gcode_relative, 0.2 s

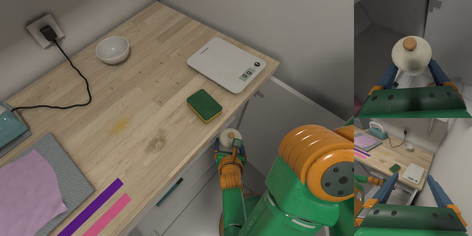R 318 -19 1257, 41 76 -50, 90 -41 11, 80. L 281 208 744, 76 -15 -63, -19 -98 1, 69. Camera -5 335 1434, 50 7 -86, -1 -100 -9

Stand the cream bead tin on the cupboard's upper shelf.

T1 G91 G1 X0.0 Y-0.1 Z-21.9
T2 G91 G1 X0.1 Y-0.3 Z-21.9 A0.0 B0.0 C0.0 S66.3
